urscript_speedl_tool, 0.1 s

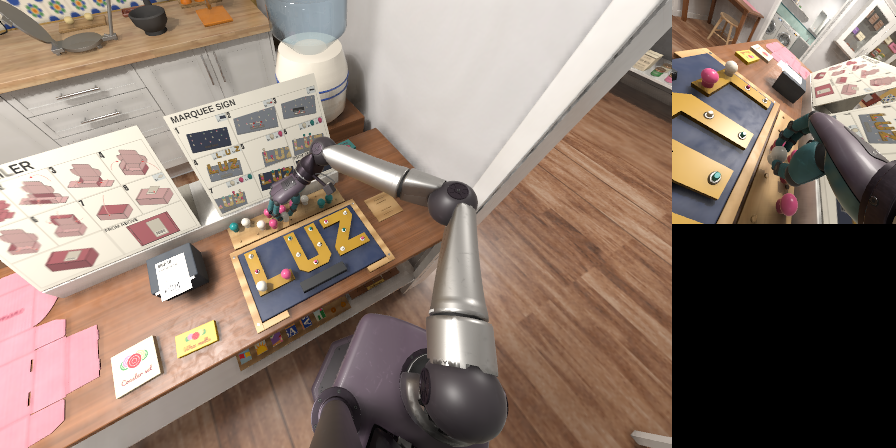R -161 653 426, -18 98 -10, -86 -21 -47, 19, tips 16 29 124, 24 63 125, 7 63 125, -9 40 63, -21 39 57. Base. Camera 718, 0 86 51, 100 0 0

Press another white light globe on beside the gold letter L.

speedl(in_tool([0.101, 0.200, 0.030, -0.03, -0.02, 0.00]), a=5)
rq_move(244)
set_thumb([0.000, 0.000, 0.000])
set_index([0.000, 0.000, 0.000])
set_middle([0.000, 0.000, 0.000])
set_ring([0.000, 0.000, 0.000])
set_little([0.000, 0.000, 0.000])
set_base([0.000, 0.000, 0.00])
